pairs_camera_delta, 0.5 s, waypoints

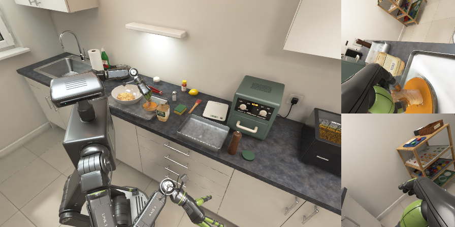R 183 408 768, 88 22 42, 20 62 -76, 96, tips 15 -12 123, 21 106 124, 4 106 126, -13 107 121, -27 101 104. L -176 -108 1412, 26 64 73, -53 -53 66, 11, tips 15 -29 124, 15 -65 125, 6 -44 67, -10 -42 60, -22 -40 54. Base. Camera 911, 1 -77 -63

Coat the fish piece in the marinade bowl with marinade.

R: position x=-2 y=+1 z=-1 rotation rx=+0.0 ry=+0.0 rz=+0.0 thumb thumb_x=+0 thumb_y=-1 thumb_z=+0 index index_x=+0 index_y=+0 index_z=+0 middle middle_x=+0 middle_y=+0 middle_z=+0 ring ring_x=+0 ring_y=-1 ring_z=+0 little little_x=-1 little_y=+3 little_z=-2 | L: position x=-46 y=+27 z=-14 rotation rx=+6.3 ry=+6.5 rz=-8.1 grip=-11 thumb thumb_x=+0 thumb_y=-3 thumb_z=-1 index index_x=+1 index_y=+5 index_z=-1 middle middle_x=+0 middle_y=+0 middle_z=+0 ring ring_x=+0 ring_y=+0 ring_z=+0 little little_x=+1 little_y=+0 little_z=+1 | base forward=+0 left=+0 turn_left=+0.0
